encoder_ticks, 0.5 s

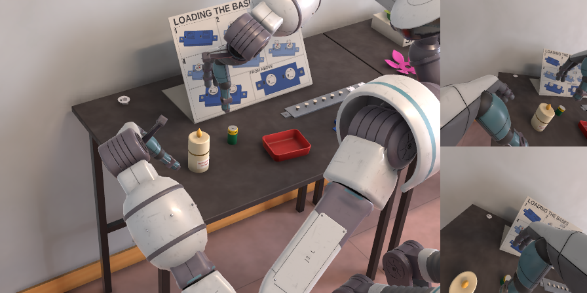R joints 144 0 -95 107 76 -103 124, 595 237 176, 0 0 -100, 94 -35 0, 94, tips 22 0 153, 30 115 155, 6 114 155. L joints 22 51 43 118 96 -81 23, 541 467 125, -1 -68 -73, -100 0 1, 99, tips 22 0 154, 30 -118 156, 6 -121 154. Torso joints 269. Camera -585 1274 1214, 59 -53 -61, -64 -76 4
3690,2044,972,3260,2908,879,3464,94,22,0,153,30,115,155,6,114,155,2293,2631,2532,3392,3143,1125,2307,99,22,0,154,30,-118,156,6,-121,154,269

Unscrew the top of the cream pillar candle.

3680,1950,976,3191,2950,826,3573,79,22,8,153,30,108,155,6,107,155,2317,2534,2449,3365,3185,1194,2311,88,22,-9,154,30,-110,156,6,-114,154,269
